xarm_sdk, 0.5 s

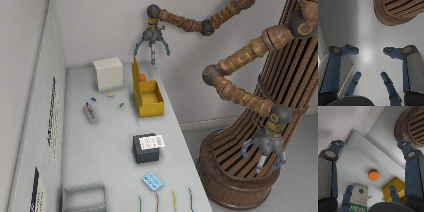R 657 -342 152, 0 0 -100, 0 100 0, 195, tips 0 -110 179, 109 0 179, 0 109 179, -109 0 179. L 226 528 107, 0 0 -100, -53 -85 0, 103, tips 0 62 179, 61 0 179, 0 -61 179, -61 0 179. Base. Camera 802 1280 1100, -10 -75 -65, -99 9 5
right.set_servo_cartesian([657.4, -342.1, 151.9, 179.9, -0.1, 180.0])
right.set_gripper_position(850)
right.move_thumb(0.0, -109.6, 178.9)
right.move_index(109.4, 0.0, 179.0)
right.move_middle(0.0, 109.4, 179.0)
right.move_ring(-109.4, 0.0, 179.0)
left.set_servo_cartesian([226.0, 528.0, 107.1, 179.8, 0.0, -32.0])
left.set_gripper_position(448)
left.move_thumb(0.0, 61.5, 179.1)
left.move_index(61.1, 0.0, 179.0)
left.move_middle(0.0, -61.1, 179.0)
left.move_ring(-61.1, 0.0, 179.0)
base.move(0.0, 0.0, 0.0)

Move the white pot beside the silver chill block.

right.set_servo_cartesian([658.1, -342.1, 202.3, 180.0, -0.1, 180.0])
left.set_servo_cartesian([226.1, 528.0, 158.1, 179.8, -0.1, -32.0])
left.move_thumb(0.0, 61.6, 179.4)
left.move_index(61.5, 0.0, 179.1)
left.move_middle(0.0, -61.5, 179.1)
left.move_ring(-61.5, 0.0, 179.0)
